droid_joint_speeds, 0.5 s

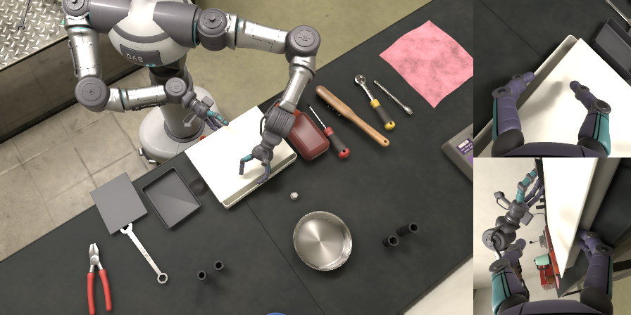R joints 72 -12 76 100 -11 50 89, 234 251 52, 42 89 -18, -8 -17 -98, 62, tips 0 -37 96, 8 35 98, -8 37 97. L joints 82 94 93 107 99 41 -85, 361 353 53, 65 -27 -71, -15 -96 23, 46, tips 0 27 96, 8 -26 97, -8 -36 97. Torso joints 171. Camera 651 369 965, -34 -7 -94, -19 98 0

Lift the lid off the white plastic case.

[0.00, 0.00, 0.00, 0.02, 0.00, 0.02, 0.00, 0.25, 0.000, 0.000, 0.000, 0.000, 0.007, -0.002, 0.000, 0.000, 0.000, 0.03, -0.06, 0.01, -0.13, 0.08, 0.06, -0.10, 0.33, 0.000, 0.033, 0.004, 0.000, -0.031, 0.002, 0.000, -0.018, -0.002, 0.000]
